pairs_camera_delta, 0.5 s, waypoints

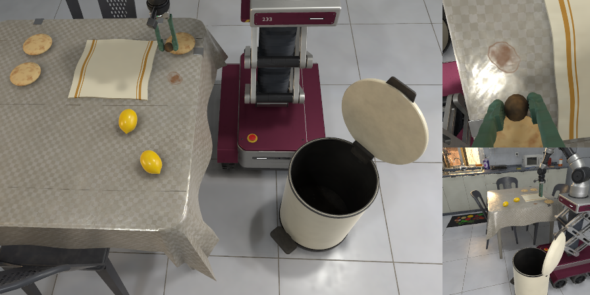R -181 -348 1270, 5 50 86, -100 3 5, 29. Camera 1745, -6 -50 -86

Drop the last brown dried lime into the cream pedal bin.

position x=+136 y=+68 z=-88 grip=-5
